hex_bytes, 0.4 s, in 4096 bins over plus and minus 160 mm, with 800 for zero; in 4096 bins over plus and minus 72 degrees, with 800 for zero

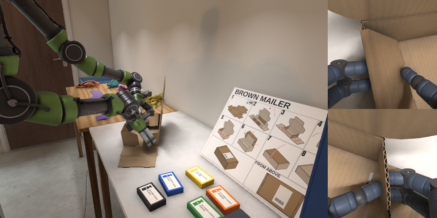R -56 416 768, 48 87 9, 40 -12 -91, 0, tips 0 -7 127, 12 8 130, -12 6 130. L -79 397 995, 50 84 -23, -31 -8 -95, 40, tips 0 33 144, 12 -26 130, -12 -21 128. Base. Camera 1222, 0 32 95, 100 1 0

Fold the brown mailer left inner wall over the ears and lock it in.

800800800800800800FFF8008008008007F77F08008008008527E784B91E8E7700DDF8007BE7C780081080080084D7E2800800800
